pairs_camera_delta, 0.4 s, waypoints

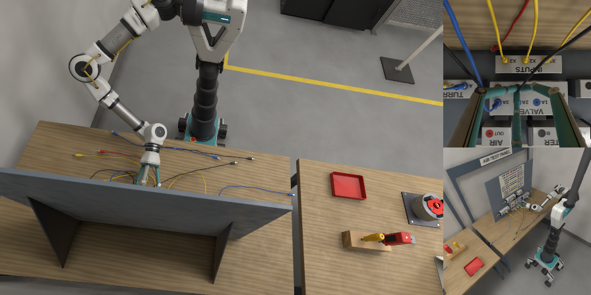R -322 217 1016, -12 97 -21, 91 2 -42, 3, tips 0 -6 199, 8 5 197, -8 4 197. Base. Camera 1964, 13 -44 -89

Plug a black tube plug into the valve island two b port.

position x=-2 y=+15 z=-10 rotation rx=-0.2 ry=+0.0 rz=+0.0 grip=+2 thumb thumb_x=+0 thumb_y=+12 thumb_z=-4 index index_x=-18 index_y=-10 index_z=-9 middle middle_x=+16 middle_y=-8 middle_z=-7 | base forward=+0 left=+0 turn_left=+0.0
